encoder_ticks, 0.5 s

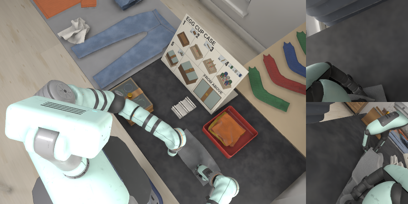R joints 15 24 -20 81 92 -89 -52, 384 -170 15, 0 4 -100, 1 100 4, 0, tips 16 36 103, 17 49 105, 3 47 104. L joints 38 10 -64 81 63 -99 -48, 373 4 25, 57 29 -77, 61 47 64, 0, tips 13 -37 103, 18 -45 104, 3 -46 105. Torso joints 341. Base. Camera 87 -229 1228, 24 36 -90, 82 -57 0
2220,2326,1821,2972,3090,1038,1462,0,16,36,103,17,49,105,3,47,104,2480,2163,1321,2972,2762,920,1507,0,13,-37,103,18,-45,104,3,-46,105,341,0,0,2048

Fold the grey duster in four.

2218,2325,1822,2972,3089,1041,1456,10,12,27,104,18,50,105,3,50,105,2480,2164,1321,2973,2762,921,1507,0,15,-50,97,17,-37,101,4,-42,102,341,0,0,2048
